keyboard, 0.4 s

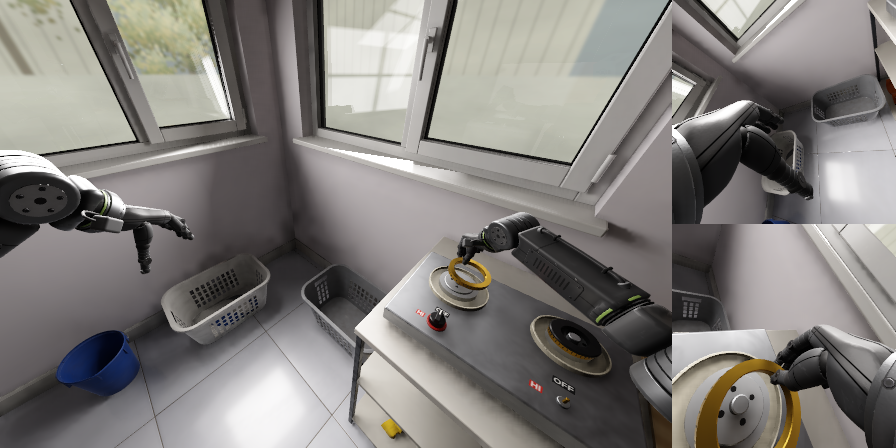R 378 455 489, 1 100 2, 10 -2 99, 4, tips 13 30 105, 20 47 105, 5 47 105, -9 36 47, -18 35 43. L -326 289 333, 0 100 0, -23 0 -97, 81, tips 13 10 103, 18 -89 104, 3 -90 105, -11 -90 102, -24 -88 86. Base. Camera 1374, 0 56 83, 100 0 0

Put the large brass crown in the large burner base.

R> d1 x4 L> d1 B -1 0 0.5
